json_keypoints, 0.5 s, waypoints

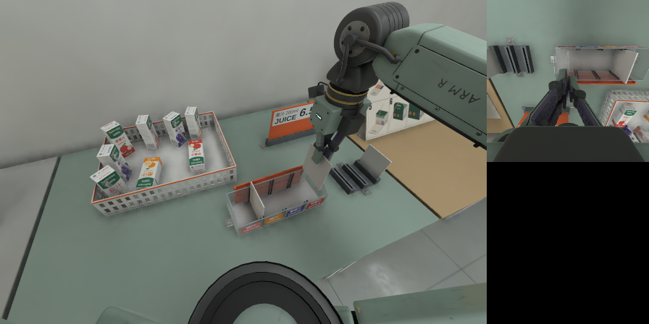R 583 -71 995, 1 -1 -100, -59 81 -1, 2. Base. Head 15 48. Camera 232 20 1323, 65 17 -74, 26 -97 0
{"arm": {"points": [582.3, -70.2, 1115.1, 589.7, -80.1, 995.3, 576.7, -62.2, 995.0]}, "base": [0.0, 0.0, 0.000], "head": [0.260, 0.836]}

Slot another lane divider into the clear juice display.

{"arm": {"points": [528.6, 3.0, 1106.2, 534.8, -4.9, 986.2, 523.1, 11.3, 986.2]}, "base": [-0.1, -0.2, 0.000], "head": [0.260, 0.834]}
